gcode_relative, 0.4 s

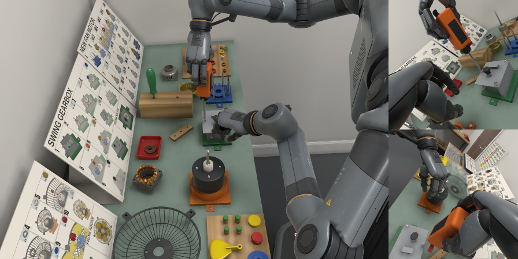R 526 -96 248, 1 0 -100, -1 100 0, 36, tips 17 20 123, 26 72 125, 6 72 124, -14 43 57. L 430 34 150, 30 -12 -95, -88 34 -32, 9, tips 17 -29 124, 25 -64 125, 6 -44 75, -13 -40 67. Base. Camera 275 794 933, 22 -68 -70, -96 -26 -6

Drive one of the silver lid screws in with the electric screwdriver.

T1 G91 G1 X0.1 Y0.2 Z-8.5 A0.0 B0.0 C0.0 S20.8
T2 G91 G1 X0.0 Y0.0 Z0.0 A0.0 B0.0 C0.0 S8.7
